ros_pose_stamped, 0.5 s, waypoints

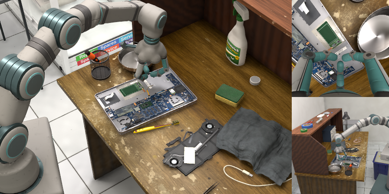R 562 393 54, -8 3 -100, 80 60 -5, 15, tips 0 -20 161, 13 8 161, -14 8 161. Camera 194 -957 1361, 18 68 -71, 96 -28 -3
pose: {position: {x: 0.5622, y: 0.3929, z: 0.0542}, orientation: {x: -0.445, y: -0.894, z: 0.004, w: 0.044}}
gripper: {position: 0.0149}
thumb: {thumb_x: 0.0000, thumb_y: -0.0205, thumb_z: 0.1611}
index: {index_x: 0.0135, index_y: 0.0077, index_z: 0.1611}
middle: {middle_x: -0.0137, middle_y: 0.0078, middle_z: 0.1611}

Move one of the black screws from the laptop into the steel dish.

pose: {position: {x: 0.5662, y: 0.3912, z: 0.0345}, orientation: {x: -0.446, y: -0.894, z: 0.003, w: 0.043}}
gripper: {position: 0.0107}
thumb: {thumb_x: 0.0000, thumb_y: -0.0160, thumb_z: 0.1611}
index: {index_x: 0.0137, index_y: 0.0074, index_z: 0.1605}
middle: {middle_x: -0.0127, middle_y: 0.0078, middle_z: 0.1611}
